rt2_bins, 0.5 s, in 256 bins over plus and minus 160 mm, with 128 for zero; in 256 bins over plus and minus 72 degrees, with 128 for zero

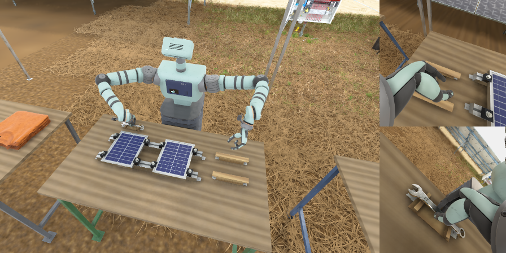R 355 -283 25, 0 -6 -100, -100 -2 0, 8, tips 14 29 104, 18 50 105, 4 50 104. L 520 397 192, 13 -72 -68, -67 -57 47, 15, tips 13 -20 104, 13 -59 105, 5 -37 62. Base. Camera 1222 306 966, -70 -14 -70, -22 98 3

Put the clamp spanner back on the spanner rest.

0 128 128 126 128 128 128 255 128 122 131 128 134 130 128 130 129 128 128 128 128 128 128 207 128 128 128 128 128 128 128 128 128 128 128 128
